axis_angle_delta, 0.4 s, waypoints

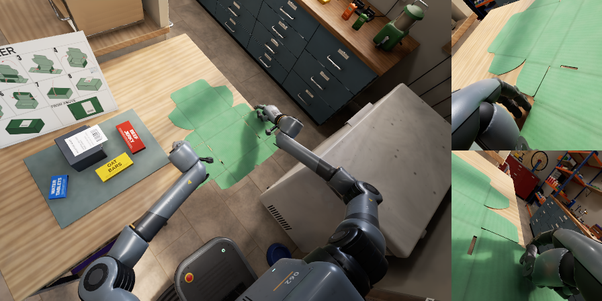R 582 -530 794, 22 -6 -97, 93 -30 23, 0, tips 35 78 94, 29 108 121, 6 40 65, -13 37 59. L 576 -94 823, -16 7 -99, -89 43 17, 61, tips 17 -9 124, 27 -86 125, 6 -86 125, -16 -85 121. Base. Camera 310 90 1645, 23 -38 -89, -57 -80 20

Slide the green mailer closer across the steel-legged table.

right position: -1.2 0.0 0.4; rotation: 0.59 0.79 0.15 0.3; thumb: 0.0 0.0 0.0; index: 0.0 -0.1 0.0; middle: 0.0 0.0 0.1; ring: 0.0 0.0 0.1
left position: 0.1 0.0 0.3; rotation: 0.35 0.89 -0.31 0.6; gripper: 6.2; thumb: 0.0 0.0 0.0; index: 0.0 0.1 0.0; middle: 0.0 -0.1 0.1; ring: 0.0 0.0 0.0
base: 0.0 0.0 0.0
